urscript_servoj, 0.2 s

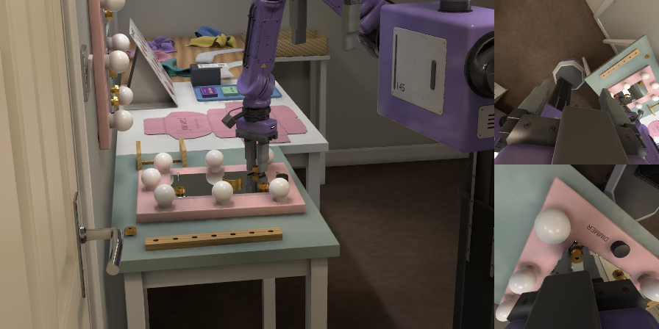R joints 137 5 -27 129 63 -20 73, 332 -395 49, 0 0 -100, -53 85 0, 25. L joints 154 40 59 99 94 123 -146, 420 180 453, 0 0 -100, 46 -89 0, 94. Torso joints 766. Base. Camera 967 1364 662, -31 -90 -31, -94 33 -2
servoj([2.3877, 0.0920, -0.4712, 2.2504, 1.0949, -0.3525, 1.2822]) # right
rq_move(188) # right
servoj([2.6850, 0.6984, 1.0236, 1.7210, 1.6456, 2.1414, -2.5496]) # left
rq_move(0) # left
set_torso([0.766])
set_base([0.000, 0.000, 0.0000])

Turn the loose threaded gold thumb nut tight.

servoj([2.4141, 0.1461, -0.4552, 2.2494, 0.9382, -0.3050, 0.9830]) # right
rq_move(147) # right
servoj([2.6850, 0.6978, 1.0242, 1.7210, 1.6460, 2.1414, -2.5487]) # left
set_base([0.000, 0.000, 0.0003])
